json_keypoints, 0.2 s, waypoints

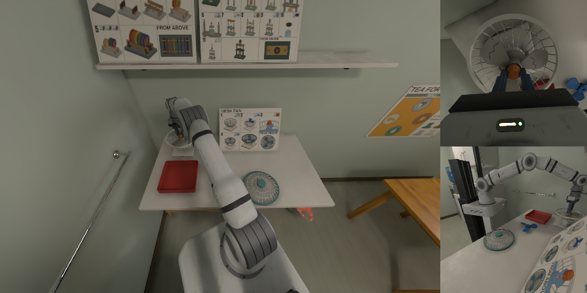R 787 56 140, 0 0 -100, -61 -79 0, 29. Base. Head -24 46. Camera -3 118 789, 64 -28 -72, -41 -91 0
{"arm": {"points": [786.3, 56.0, 260.3, 801.7, 75.3, 140.4, 771.7, 36.5, 140.3]}, "base": [0.0, 0.0, 0.000], "head": [-0.419, 0.799]}

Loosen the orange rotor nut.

{"arm": {"points": [787.4, 55.8, 260.0, 793.4, 84.3, 139.7, 781.7, 25.4, 140.2]}, "head": [-0.418, 0.799]}
